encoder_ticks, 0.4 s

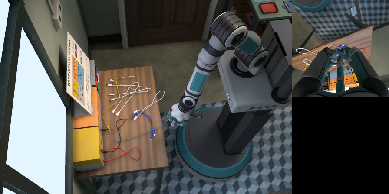R joints -26 32 138 53 -5 -42, 411 148 954, 22 2 -97, 94 25 22, 6, tips 0 -10 146, 11 -4 146, 7 10 146, -6 9 146, -9 -3 146. Torso joints 849. Base. Camera 628 781 2360, -5 -49 -87, -99 11 0
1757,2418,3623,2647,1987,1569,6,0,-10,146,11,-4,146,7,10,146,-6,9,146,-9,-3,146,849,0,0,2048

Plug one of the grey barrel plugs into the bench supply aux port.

1784,2364,3637,2703,2043,1593,0,1,3,139,-6,2,135,-4,-5,135,5,-6,135,9,3,134,849,0,0,2048
